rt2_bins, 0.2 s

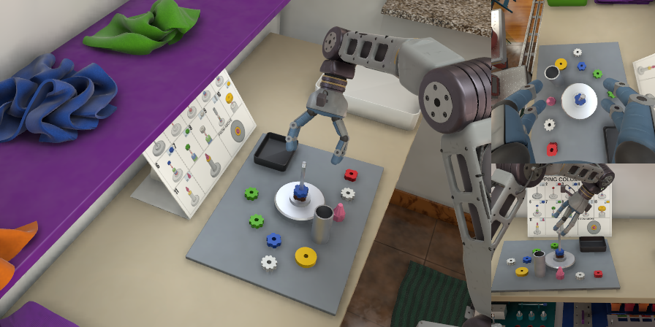R 670 -403 1052, 14 59 -80, 97 -24 -1, 92, tips 18 -54 147, 18 54 147, -18 54 147, -18 -54 147. Base. Camera 669 422 1821, 14 -69 -71, -98 -19 -1

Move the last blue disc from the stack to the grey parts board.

0 140 134 124 128 128 128 68 128 128 128 128 128 128 128 128 128 128 128 128 128 128 128
